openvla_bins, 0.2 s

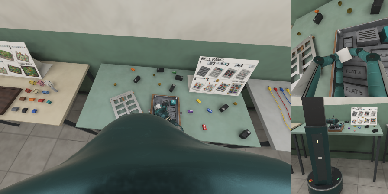R 84 83 812, -24 -33 91, 65 65 40, 24, tips 0 -10 153, 34 20 153, -10 5 153. Base. Head -7 62. Camera 1664, 0 -47 -88

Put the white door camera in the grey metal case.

132 120 116 120 130 127 15 128 128 128 128 128 128 128 128 128 128 128 128 128 128
